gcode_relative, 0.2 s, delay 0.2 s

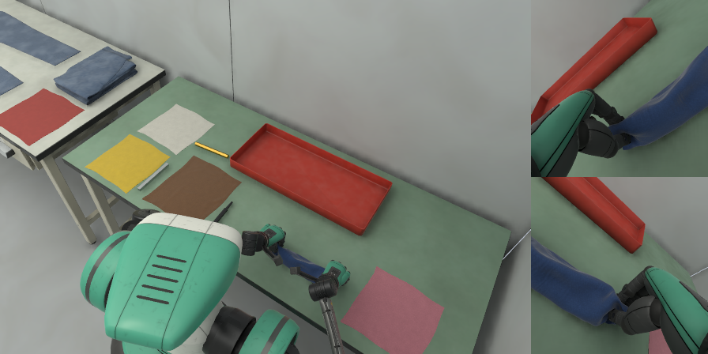R 467 -224 29, 16 -1 -99, 99 -4 16, 0, tips 16 36 125, 21 53 126, 2 49 126, -13 47 122, -28 49 109. L 486 -11 28, 15 -4 -99, -97 17 -16, 1, tips 17 -36 125, 22 -54 127, 8 -50 126, -12 -47 122, -28 -49 109. Base. Camera -202 -317 1274, 58 31 -76, 49 -87 3

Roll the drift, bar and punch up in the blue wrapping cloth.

T1 G91 G1 X0.0 Y-0.3 Z-1.8 A0.0 B0.5 C0.0 S0.0
T2 G91 G1 X0.4 Y0.5 Z-1.6 A0.2 B1.1 C0.1 S0.0
